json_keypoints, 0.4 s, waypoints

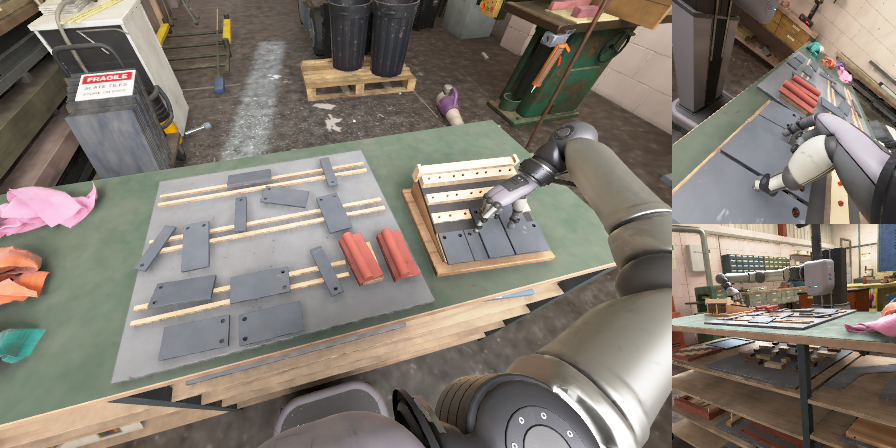R 365 -441 892, -26 3 -97, 11 99 0, 46, tips 13 -1 104, 13 79 105, 5 36 61, -8 34 54. Base. Head -14 53. Camera 123 -21 1346, 59 -15 -80, -25 -97 0
{"arm": {"points": [396.3, -444.7, 1008.1, 361.6, -473.7, 892.2, 368.5, -408.5, 892.3], "thumb": [12.6, -0.5, 104.3], "index": [12.6, 79.0, 105.3], "middle": [5.3, 36.2, 60.9], "ring": [-8.1, 33.6, 53.8]}, "base": [0.0, 0.0, 0.000], "head": [-0.248, 0.919]}

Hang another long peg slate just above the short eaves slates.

{"arm": {"points": [392.7, -440.3, 1016.9, 359.2, -469.7, 900.8, 365.5, -404.6, 900.9], "thumb": [12.6, -0.8, 104.3], "index": [12.7, 79.6, 105.2], "middle": [5.3, 36.4, 61.3], "ring": [-8.2, 33.6, 55.2]}, "base": [0.0, 0.1, 0.000]}
